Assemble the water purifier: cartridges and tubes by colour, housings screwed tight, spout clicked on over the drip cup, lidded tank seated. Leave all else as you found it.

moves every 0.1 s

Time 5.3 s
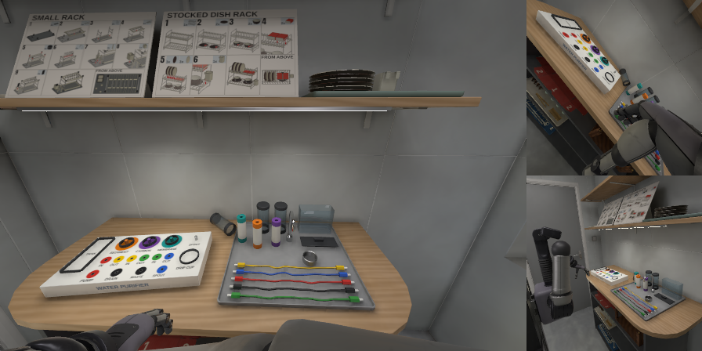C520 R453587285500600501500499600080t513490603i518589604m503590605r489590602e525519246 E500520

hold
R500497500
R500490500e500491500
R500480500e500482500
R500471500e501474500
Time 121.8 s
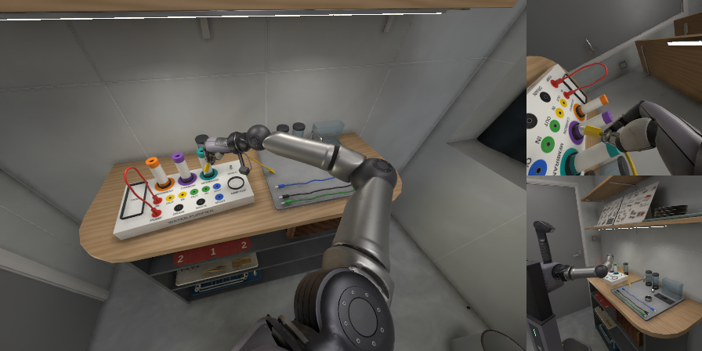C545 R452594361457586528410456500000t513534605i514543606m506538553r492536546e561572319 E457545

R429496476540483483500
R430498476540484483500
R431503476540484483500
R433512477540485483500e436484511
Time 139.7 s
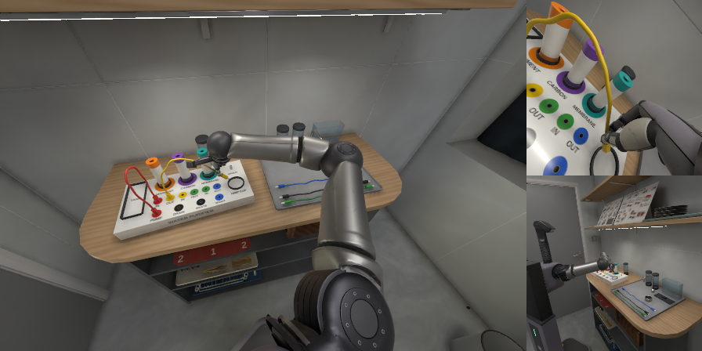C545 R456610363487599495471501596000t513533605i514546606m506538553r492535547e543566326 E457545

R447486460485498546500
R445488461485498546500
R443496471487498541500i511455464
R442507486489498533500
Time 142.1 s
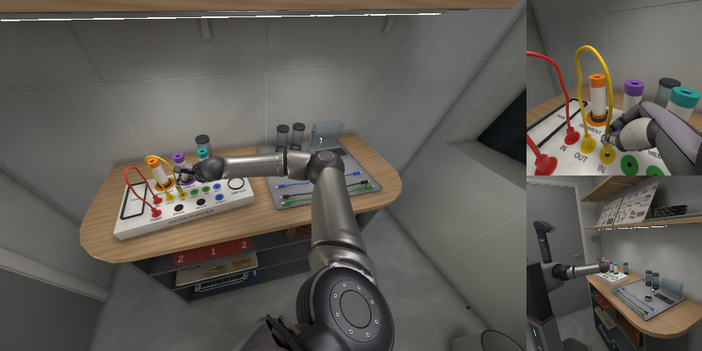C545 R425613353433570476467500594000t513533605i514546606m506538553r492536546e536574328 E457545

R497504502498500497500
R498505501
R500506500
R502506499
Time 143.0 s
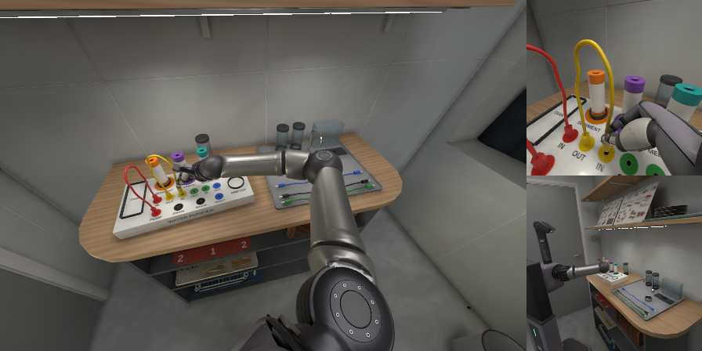C545 R425614354434571475467503594000t513533605i514546606m506538553r492536546e535574329 E457545

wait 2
R499499500
R499495500
R499494500
hold
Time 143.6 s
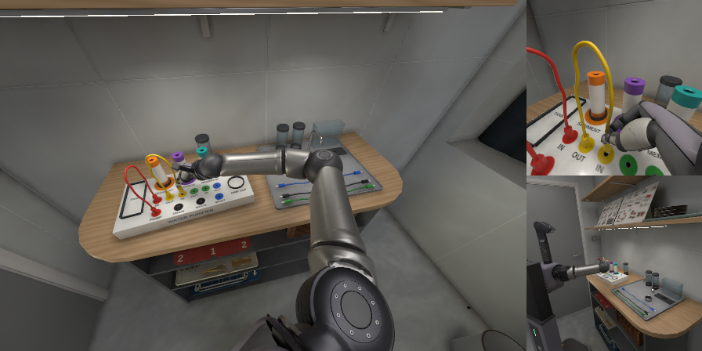C545 R425613354434571475467503594000t513534605i514546606m506538553r492536546e535573328 E457545

hold
Ri511455464
hold
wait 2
R500500496
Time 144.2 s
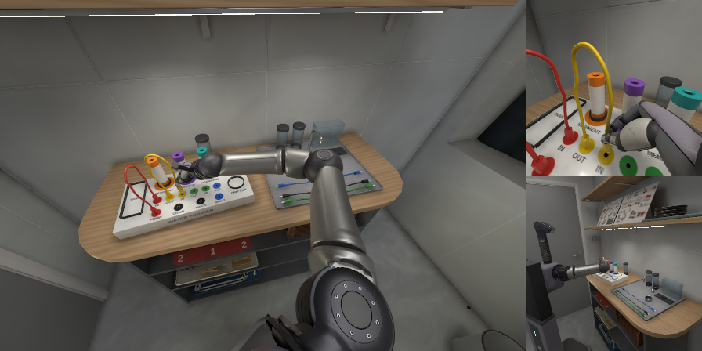C545 R425613354434571475467503594000t513534605i514547606m506538553r492536546e535573328 E457545

R500501493
R500502493
R500503495i511455464
R500503498
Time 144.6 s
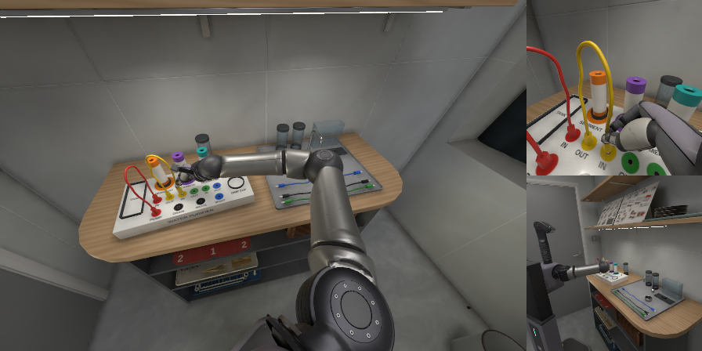C545 R425613353434571475467503594000t513534605i514546606m506538553r492536546e536573328 E457545

R500504499
R501504500
R501505501
hold
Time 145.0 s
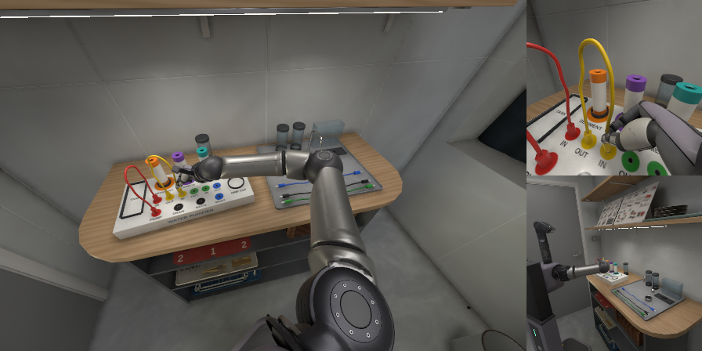C545 R425614353434571475467503594000t513534605i514546606m506538553r492536546e536574329 E457545

hold
R500503500
hold
Ri511455464
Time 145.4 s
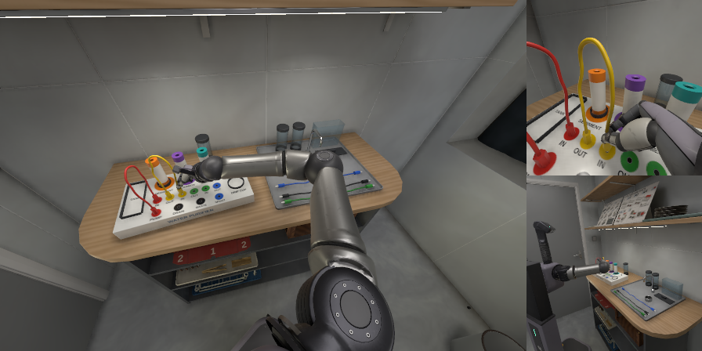C545 R425615353434571475467503594000t513534605i514546606m506538553r492536546e536574329 E457545

hold
R499504500
R500508500
R500511501
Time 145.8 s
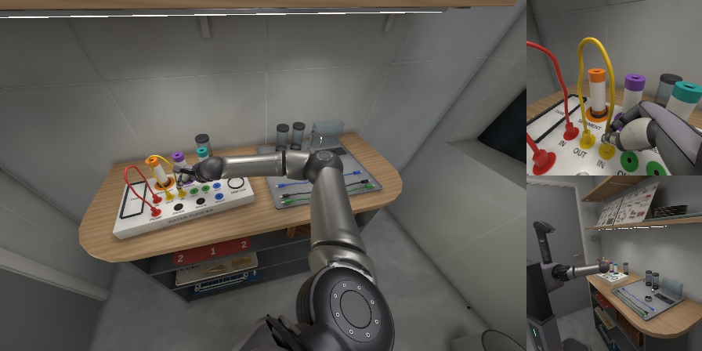C545 R425615353434571475467503594000t513534605i514546606m506538553r492536546e536574329 E457545

R500514501
R499516501
R499517500i511455464
R499516499
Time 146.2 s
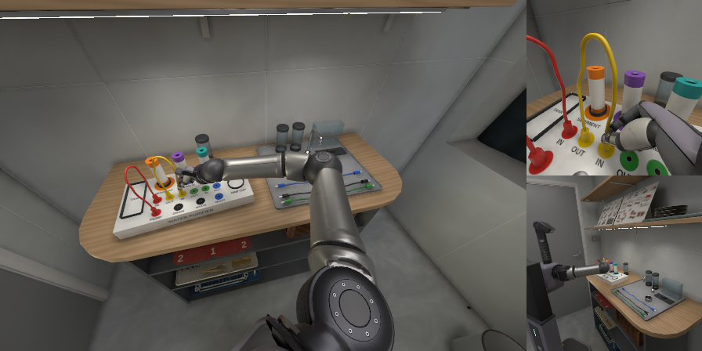C545 R425617354433570475467502594000t513534605i514546606m506538553r492536546e535575329 E457545

R499515500
hold
hold
hold
R499513499
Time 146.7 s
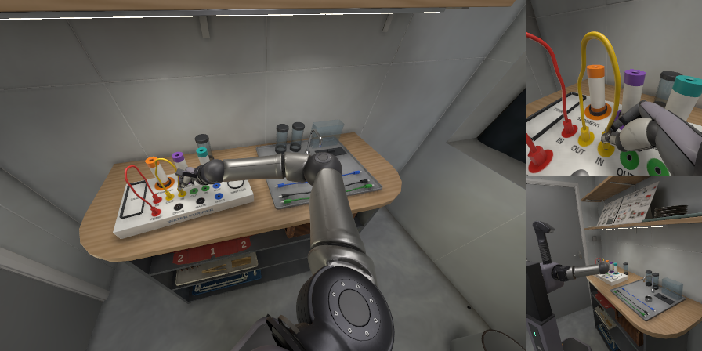C545 R425618354433570475467501594000t513534605i514546606m506538553r492536546e535575330 E457545

R499514498t506539475i509459472
R499517498t504534481i507464479
R499520499t504530484i506468482
R498523499t503528486i505471484
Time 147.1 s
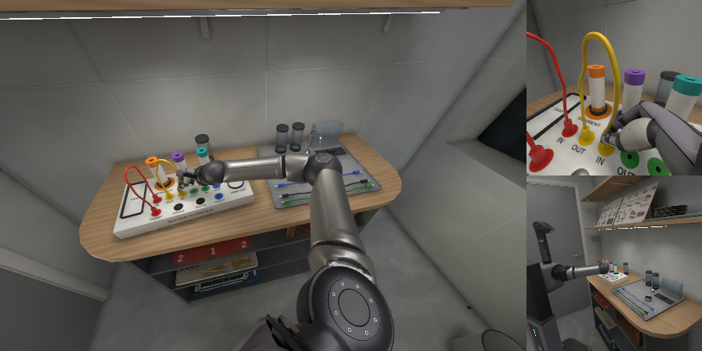C545 R425618354432569475467501594000t513533605i515545606m506538553r492536546e535576330 E457545

R498525500t502527487i504473486
R498526500t502526489i504475488
R498524500t501525489i503476488
R498517499t502525490i503477489
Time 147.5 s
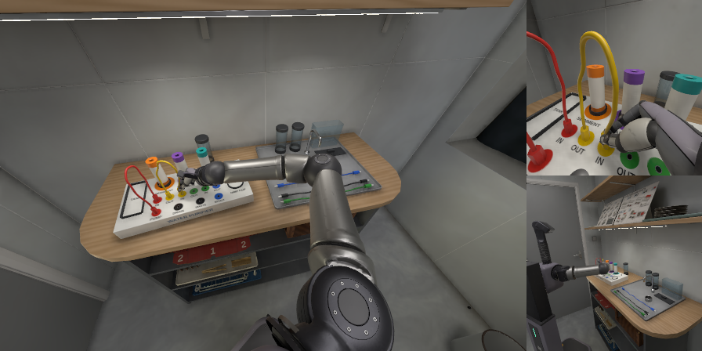C545 R424618355432569476467500594000t514532606i515544606m506538553r492536546e534576330 E457545

R498509498t502524490i503478489
R498504498i502479490
R498499498
R498499499t502523491
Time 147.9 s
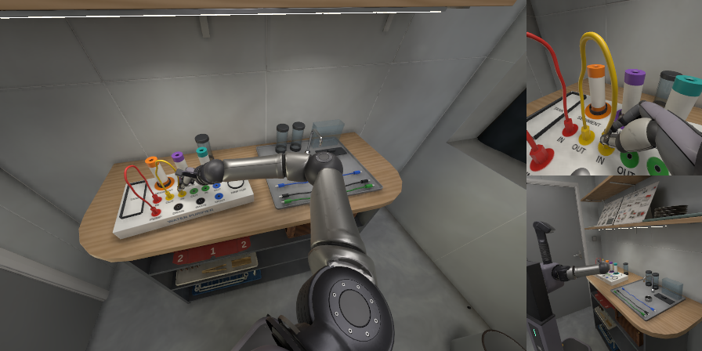C545 R425617353433570475467502594000t513532606i515545606m506538553r492536546e535575329 E457545

R498500500499500498500
hold
hold
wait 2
R499507499
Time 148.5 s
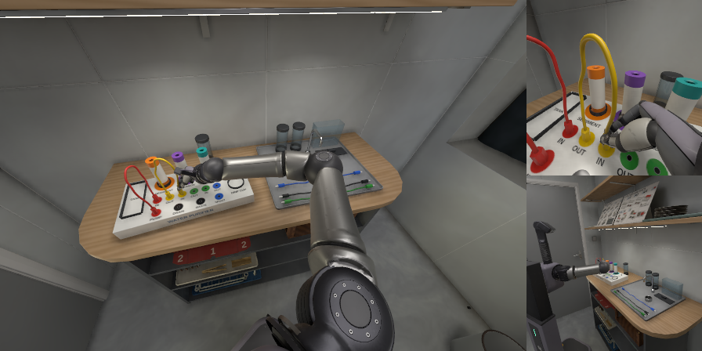C545 R425616353434571475467503594000t513532606i515545606m506538553r492536546e535574329 E457545

R499510500
R499513500
R499515500
hold
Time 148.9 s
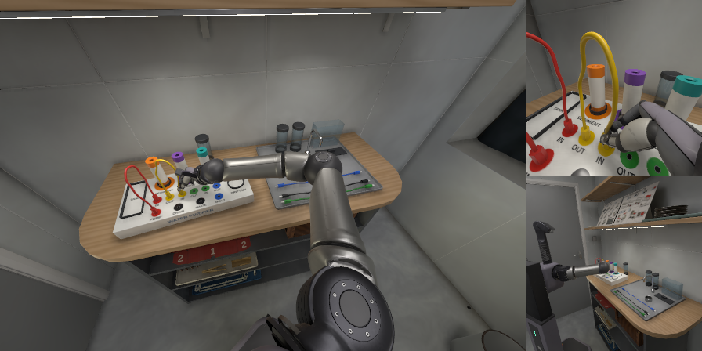C545 R425618354434570475467503594000t513532606i515545606m506538553r492536546e535575329 E457545

Rt501522491
R498512501
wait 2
R498516502
R498519502
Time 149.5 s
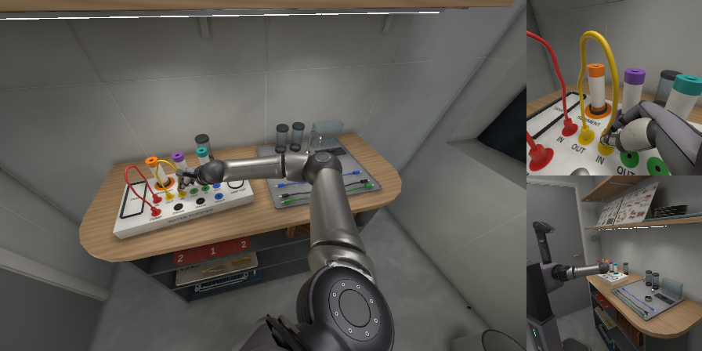C545 R425618354433570475467502594000t514532606i515545606m506538553r492536546e535575329 E457545

R497523502
R497526502
R497527502
R497525502
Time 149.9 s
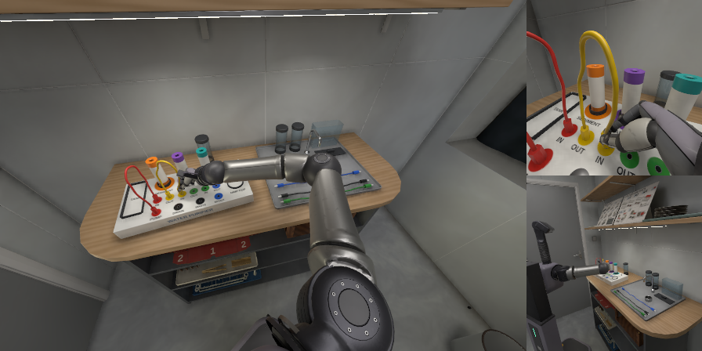C545 R424618355432569475466501594000t514532606i516544606m506538553r492536546e534576330 E457545

R497518502
R497509501
R497503500
R498499499
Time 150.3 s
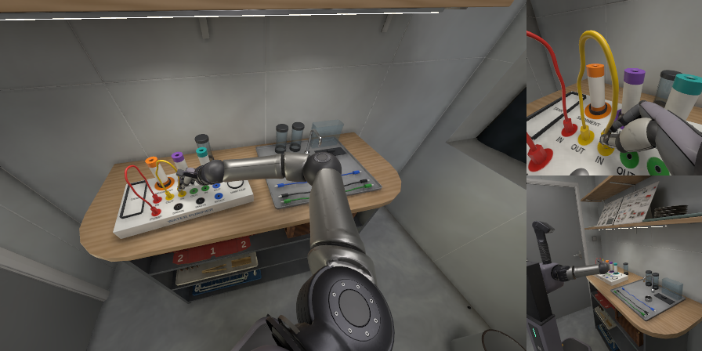C545 R425618355433570475467502594000t514532606i515544606m506538553r492536546e534575330 E457545

R498499499
hold
hold
R499503499
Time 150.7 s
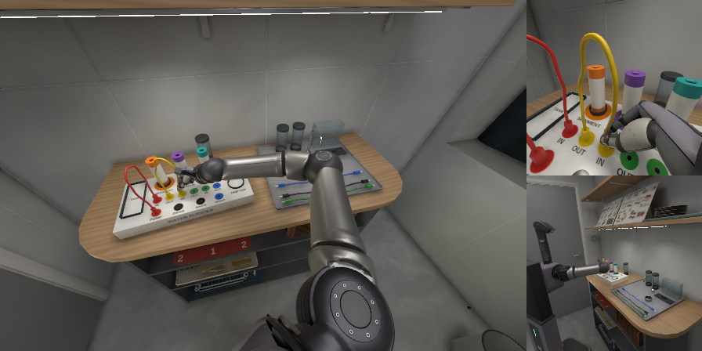C545 R425617354434571475467503594000t513532606i515545606m506538553r492536546e535574329 E457545

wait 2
R498503499t501520492i502481492m500500501r500500501
Rt500510496i500491496m500499504r500499504
Rt500499498i499503499m500499507r500500506
R498503499t500496499i499507499m499501506r500498507
